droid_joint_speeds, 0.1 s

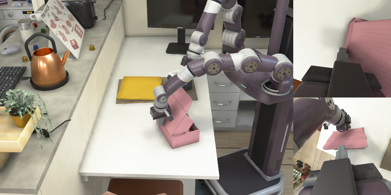R joints -23 18 -6 133 8 5 14, 427 -17 298, 45 19 -87, 7 -98 -18, 0. L joints -18 74 4 52 18 51 -85, 561 -20 82, -5 -24 -97, -100 3 4, 0. Torso joints 711. Base. Camera 1055 1250 1164, -27 -79 -56, -93 35 -5

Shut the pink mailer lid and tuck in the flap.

[0.00, 0.00, 0.00, 0.00, 0.02, 0.00, -0.02, 1.00, 0.00, 0.00, 0.00, -0.01, 0.00, 0.00, 0.00, 1.00, 0.000, 0.000, 0.000, 0.00]
